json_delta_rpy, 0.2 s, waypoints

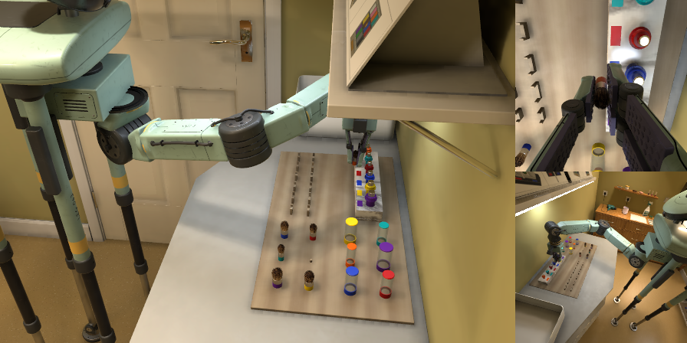R 787 135 122, -1 0 -100, 100 2 -1, 11. Base. Camera 735 -1012 868, -15 81 -57, 99 16 -3

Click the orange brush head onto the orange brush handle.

{"arm": {"position": {"x": 18.1, "y": 57.2, "z": 0.0}, "rotation": {"roll": 0.2, "pitch": -0.6, "yaw": 0.0}, "grip": 0.06}}
